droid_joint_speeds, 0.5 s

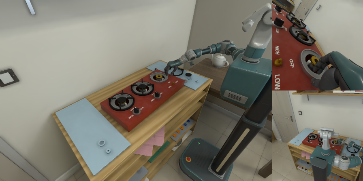R joints 81 56 -90 119 58 -33 28, 526 -33 954, 23 23 -94, 62 71 33, 17, tips 15 29 125, 24 60 125, 6 61 125, -10 41 65, -22 40 58. Torso joints 661. Base. Camera 15 862 1558, 57 -55 -61, -72 -69 -4

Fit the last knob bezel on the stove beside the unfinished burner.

[0.15, 0.41, -0.07, 0.24, 0.56, -0.26, -0.45, 0.87, 0.000, 0.005, -0.001, 0.000, 0.000, 0.000, 0.000, 0.000, 0.000, 0.000, -0.002, 0.003, 0.001, -0.002, 0.003, 0.000, 0.000, 0.000, 0.000]
